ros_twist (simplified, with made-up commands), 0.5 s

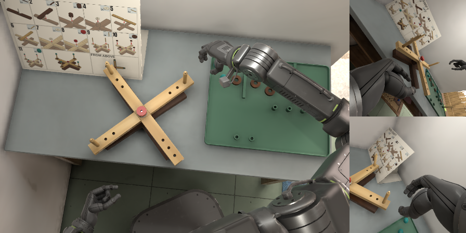R 495 -273 230, 2 22 -97, 99 15 6, 30, tips 12 18 104, 20 61 105, 5 61 105, -8 34 55, -18 33 49. L 287 110 107, 1 -100 1, -91 0 41, 8, tips 12 -25 105, 13 -54 106, 6 -37 62, -8 -33 55, -18 -33 50. Base. Camera 187 -37 1130, 23 -10 -97, -40 -92 0

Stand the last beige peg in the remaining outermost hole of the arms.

right_twist: {linear: {x: -0.070, y: -0.215, z: -0.042}, angular: {x: 0.62, y: 0.09, z: -0.10}}
right_gripper: {position: 0.030}
right_thumb: {thumb_x: 0.000, thumb_y: 0.000, thumb_z: 0.000}
right_index: {index_x: 0.000, index_y: 0.000, index_z: 0.000}
right_middle: {middle_x: 0.000, middle_y: 0.000, middle_z: 0.000}
right_ring: {ring_x: 0.000, ring_y: 0.000, ring_z: 0.000}
right_little: {little_x: 0.000, little_y: 0.000, little_z: 0.000}
left_twist: {linear: {x: -0.001, y: -0.001, z: 0.000}, angular: {x: 0.00, y: 0.00, z: 0.00}}
left_gripper: {position: 0.008}
left_thumb: {thumb_x: 0.000, thumb_y: 0.000, thumb_z: 0.000}
left_index: {index_x: 0.000, index_y: 0.000, index_z: 0.000}
left_middle: {middle_x: 0.000, middle_y: 0.000, middle_z: 0.000}
left_ring: {ring_x: 0.000, ring_y: 0.000, ring_z: 0.000}
left_little: {little_x: 0.000, little_y: 0.000, little_z: 0.000}
cmd_vel: {linear: {x: 0.000, y: 0.000}, angular: {z: 0.000}}
